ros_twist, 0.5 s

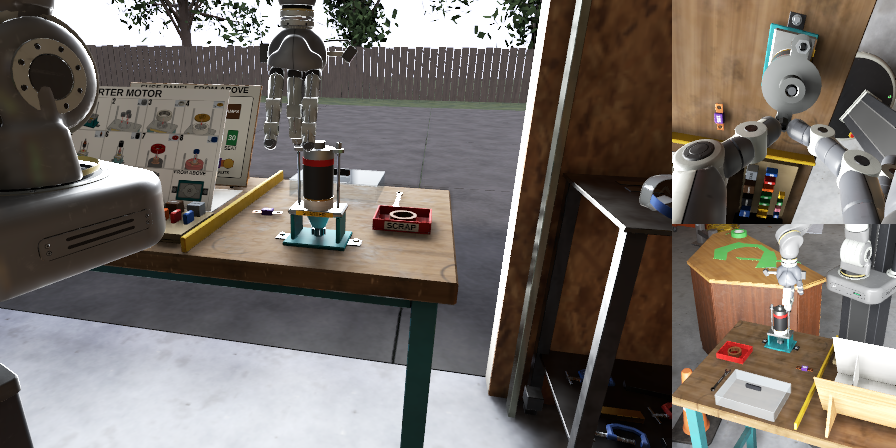R 494 -25 207, 0 1 -100, -87 -50 0, 5, tips 0 -15 175, 30 109 169, 0 13 178, -30 113 167. Base. Camera -168 -529 329, 79 50 -34, 54 -84 1

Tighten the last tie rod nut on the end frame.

twist: {linear: {x: 0.000, y: 0.000, z: 0.006}, angular: {x: -0.01, y: 0.00, z: -0.28}}
gripper: {position: 0.009}
thumb: {thumb_x: 0.000, thumb_y: -0.013, thumb_z: 0.003}
index: {index_x: 0.000, index_y: 0.000, index_z: 0.000}
middle: {middle_x: 0.000, middle_y: 0.014, middle_z: 0.005}
ring: {ring_x: 0.000, ring_y: -0.001, ring_z: 0.002}
cmd_vel: {linear: {x: 0.000, y: 0.000}, angular: {z: 0.000}}
